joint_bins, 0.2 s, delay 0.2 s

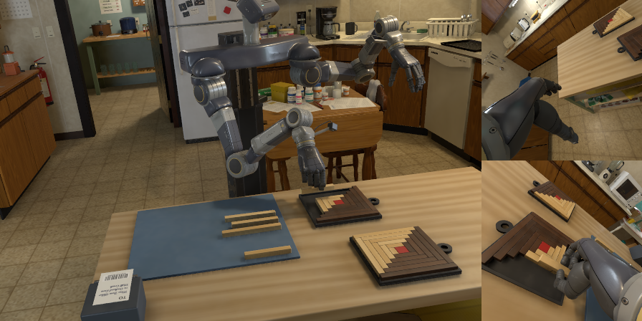R joints -15 37 -16 91 -16 -98 43, 543 -42 56, 2 5 -100, 95 -30 0, 4, tips 18 33 107, 18 59 108, 6 44 67, -10 42 59, -21 41 54. L joints 90 86 -46 101 88 -97 8, 393 433 284, 0 0 -100, -100 0 0, 96, tips 15 12 123, 21 -106 124, 4 -106 125, -13 -107 122, -28 -104 102. Torso joints 551. Base. Camera 1614 -761 696, -85 36 -38, 42 90 -8

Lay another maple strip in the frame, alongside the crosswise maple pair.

123 129 126 125 126 128 134 1 128 128 128 128 128 128 128 128 128 128 128 128 128 128 128 128 128 128 128 128 128 128 255 128 128 128 128 128 128 128 128 128 128 128 128 128 128 128 128 128 128 128
